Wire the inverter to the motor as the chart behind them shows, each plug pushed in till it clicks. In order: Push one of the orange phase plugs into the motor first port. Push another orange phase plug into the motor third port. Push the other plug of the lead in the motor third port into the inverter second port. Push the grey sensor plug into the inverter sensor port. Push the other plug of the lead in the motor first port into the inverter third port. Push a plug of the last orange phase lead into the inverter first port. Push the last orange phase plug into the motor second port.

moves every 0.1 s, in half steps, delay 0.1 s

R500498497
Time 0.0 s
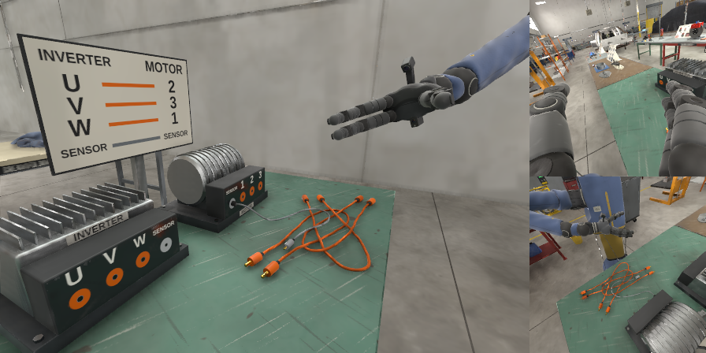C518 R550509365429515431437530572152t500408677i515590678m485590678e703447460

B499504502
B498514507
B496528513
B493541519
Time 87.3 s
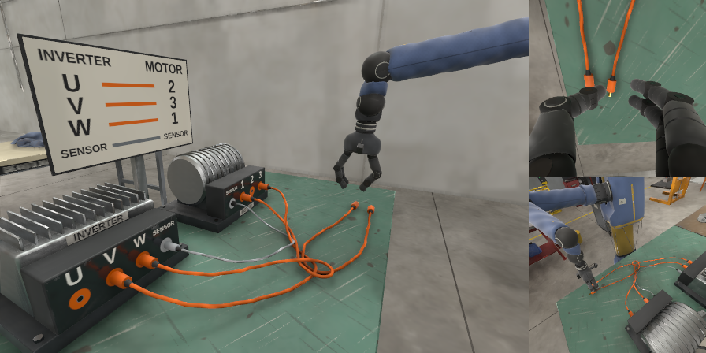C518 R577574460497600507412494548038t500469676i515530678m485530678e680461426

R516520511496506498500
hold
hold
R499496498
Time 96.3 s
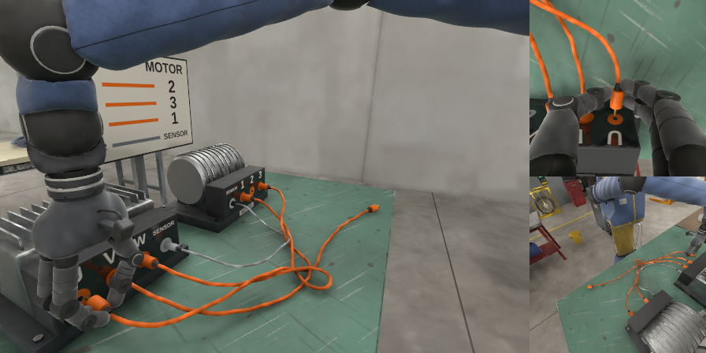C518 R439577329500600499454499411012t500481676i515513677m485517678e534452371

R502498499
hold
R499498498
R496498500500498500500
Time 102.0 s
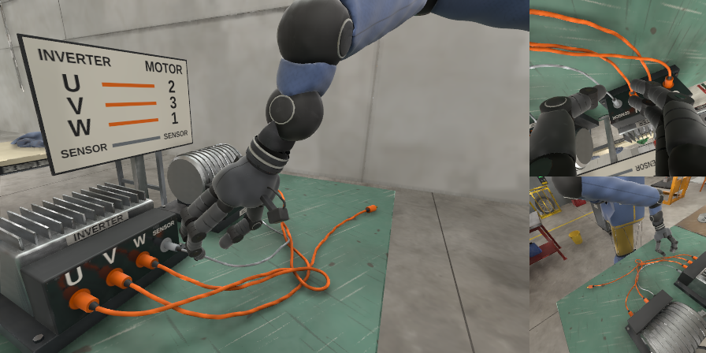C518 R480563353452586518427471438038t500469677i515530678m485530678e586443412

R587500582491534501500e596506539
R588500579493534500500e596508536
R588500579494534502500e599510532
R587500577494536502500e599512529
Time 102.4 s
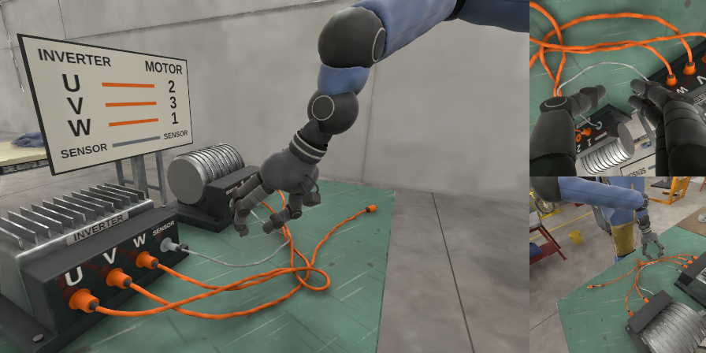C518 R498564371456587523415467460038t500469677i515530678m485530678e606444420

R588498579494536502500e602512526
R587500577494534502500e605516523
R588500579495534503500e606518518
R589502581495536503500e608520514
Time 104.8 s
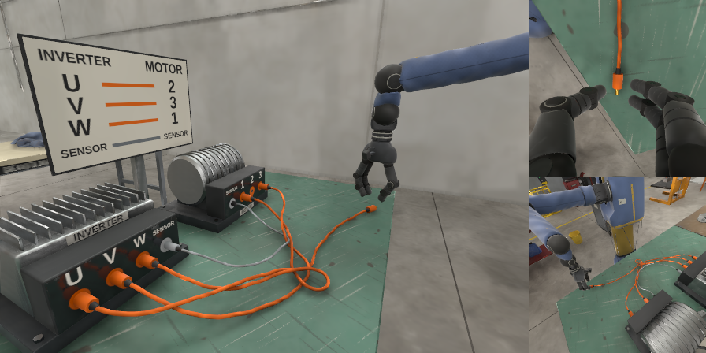C518 R592581457500600500445500584038t500469677i515530678m485530678e691467423

R500498496t500503500i500497500m500497500
R493508493t500503499i500498499
R487520487t500512497i500491498m500491498
R484530486498500501500t500502500i500499500m500499500
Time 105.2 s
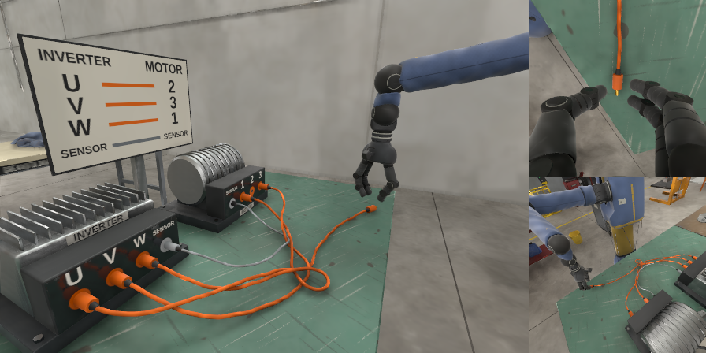C518 R592581457500600501445500584035t500471677i515528678m485528678e691467424

R488534489t500509498i500493499m500492498
R493536493t500496502i500501502m500501501
R497536495i500501501
R498526497
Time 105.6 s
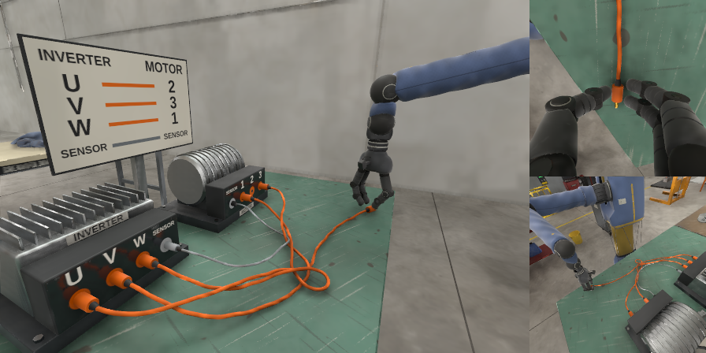C518 R589589455500600499445500584021t500478675i515523677m485522677e688470425

R501516497t500498500
R501504497m500501500e496496500
Re496498500
hold
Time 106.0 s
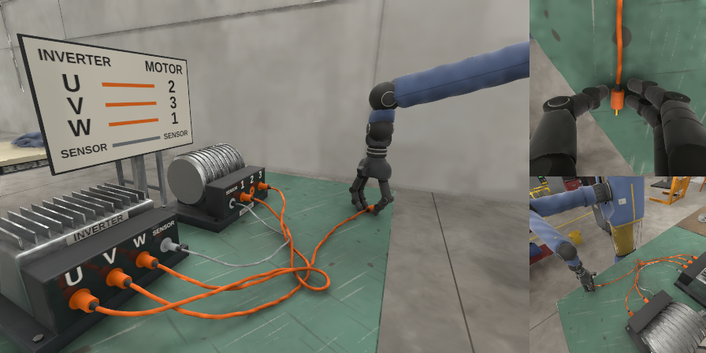C518 R589593455500600500445500584028t500474676i515525678m485524678e687470425

hold
Rt500502500i500497500m500498500
Rt500504500i500496500m500496500
Ri500496500
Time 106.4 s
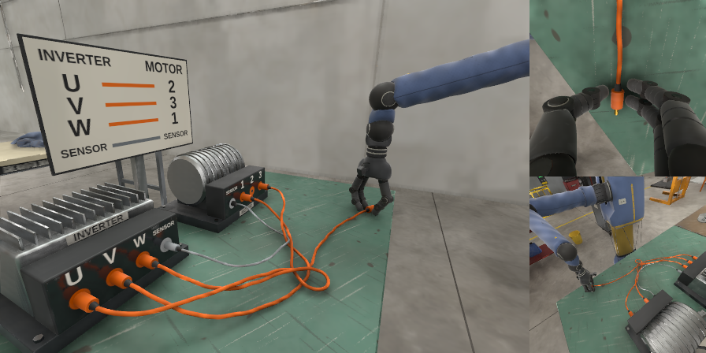C518 R589593455500600500445500584027t500474676i515524678m485524678e687470425

Ri500496500m500496500
Rt500504500i500496500m500496500
Ri500496500m500496500
Ri500496500m500496500
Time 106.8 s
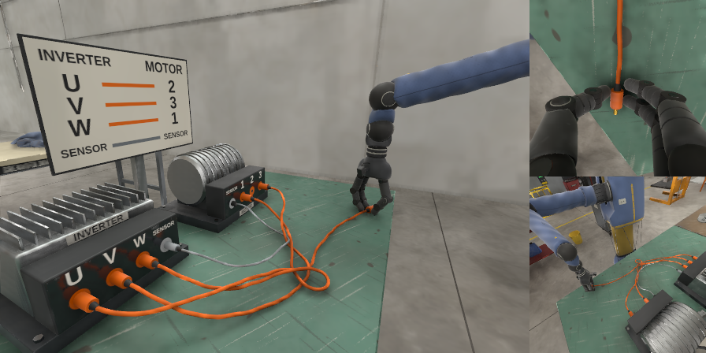C518 R589593455500600499445500584020t500477676i515520678m485520678e687470425

Rt500499500i500496500m500501500
Ri500496500
Ri500496500
Ri500496500
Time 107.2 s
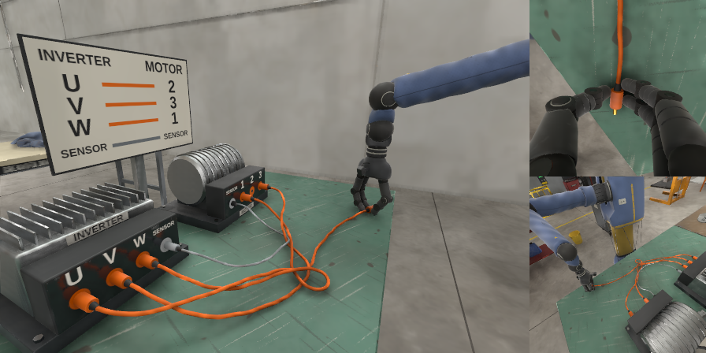C518 R589593455500600499445500584017t500477676i515514678m485519678e686470425

Ri500496500
Rt500503499i500498499m500498499
Rt500514495i500490496m500489496
Rt500525489i500482491m500481492
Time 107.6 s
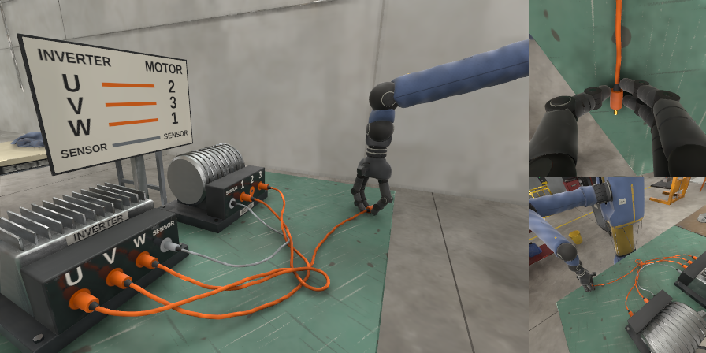C518 R589593455500600500445500584017t500477676i515512678m485519678e687470425

Rt500528487i500479490m500478491
hold
Ri500479490
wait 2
R495472496504500500500
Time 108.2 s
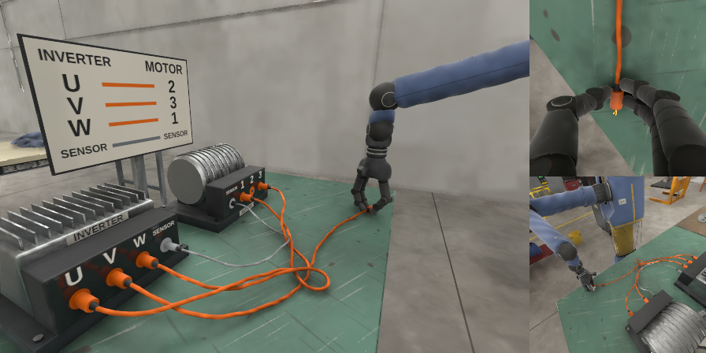C518 R589593455500600500445500584012t500480675i515511677m485517677e687470425

R488444496508496502500
R480420491520480506500
R476414489533462507500e537476484
R466418488542450506500
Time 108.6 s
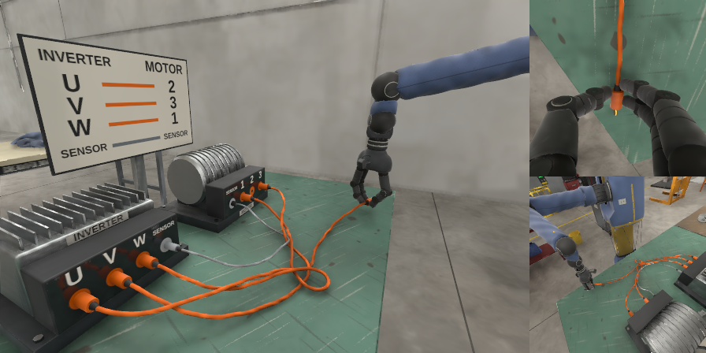C518 R587584455497600506441493580012t500480675i515511677m485518677e690468424

R456428490545446504500
R443446489546446502500
R431456489544446498500
R417468489536442494500e463484509
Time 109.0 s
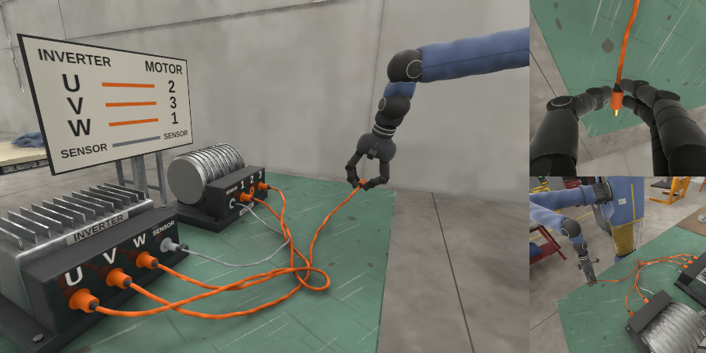C518 R579571454488594531419472552012t500480675i515511677m485517677e693464422

R405480489529440486500e440476514
R398490489522438482500e429492519
R395496488517436478500e428508522
R395498491516436476500
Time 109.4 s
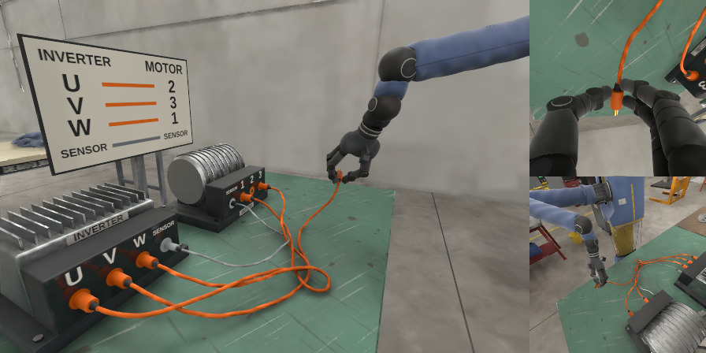C518 R558565453477586545404473501012t500480675i515511677m485517677e681459425

R395498491516436476500
R396496490512436474500
R399494491503438472500e403476504
R406498493491442468500
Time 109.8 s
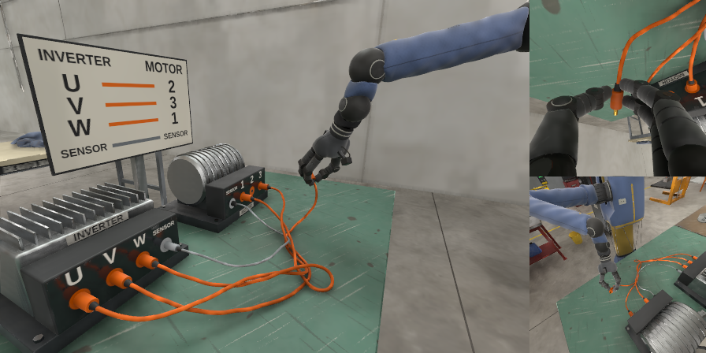C518 R536566452473587542411493456012t500480675i515511677m485517677e662457428

R411502497481446462500
R417510500475448461500
R421518503474450462500
R427532508472460468500
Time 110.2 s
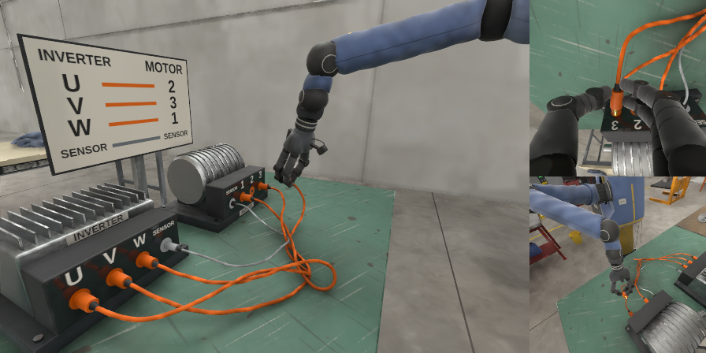C518 R518567451483596522436506424012t500480675i515511677m485517677e636452428

R433542510474474474500
R449544509482488483500
R468536506490498492500
R489520505
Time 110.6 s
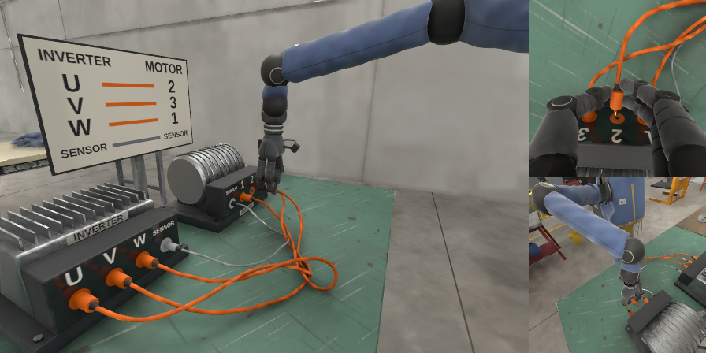C518 R504576453499600501454501411012t500480675i515511677m485517677e607456424

hold
R501496497
R500496496502500499500
hold
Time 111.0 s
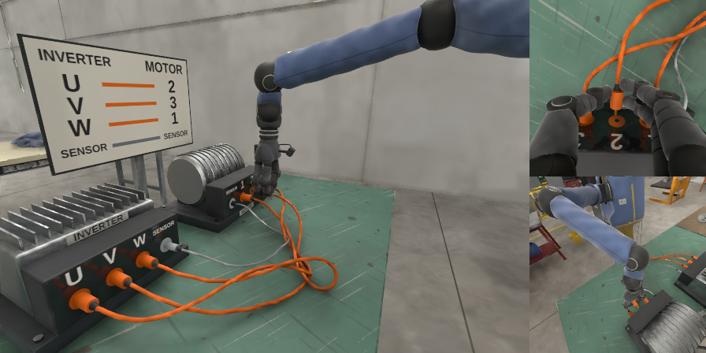C518 R503579454500600500453500412012t500480675i515511677m485517677e603458423

hold
hold
hold
R502496496
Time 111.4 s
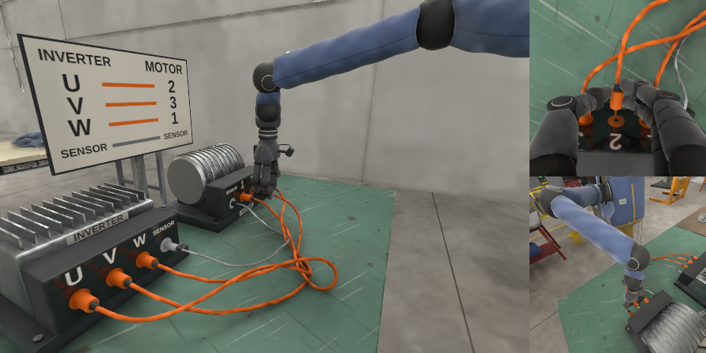C518 R503579454500600500453500412012t500480675i515511677m485517677e602458423

hold
R502496496
hold
hold
hold
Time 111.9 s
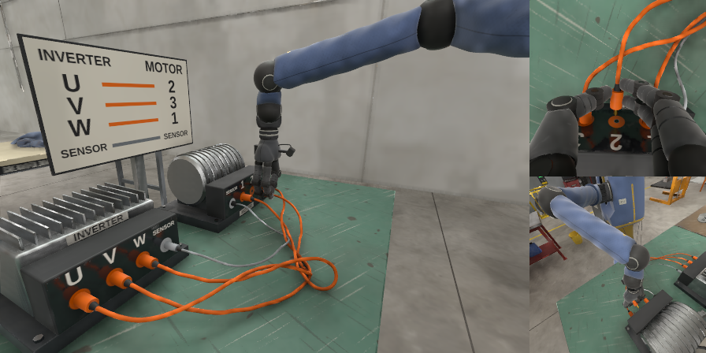C518 R503579454500600500453500412012t500480675i515511677m485517677e603458423

R498496497
R493494497500498500500
R490494499
R488494500
R489496502
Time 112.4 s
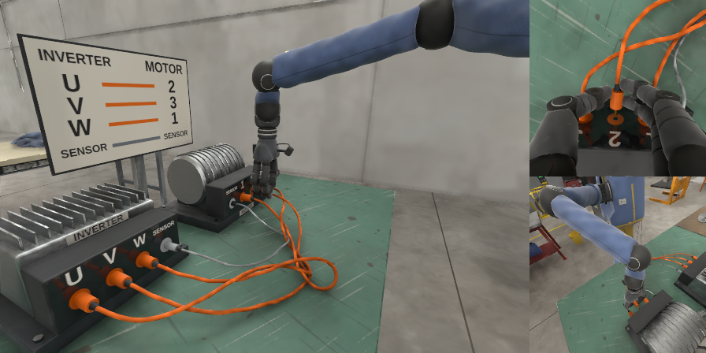C518 R502578454500600500454500411012t500480675i515511677m485517677e602458423

R489496502
R491496501
R491496501
R489496502
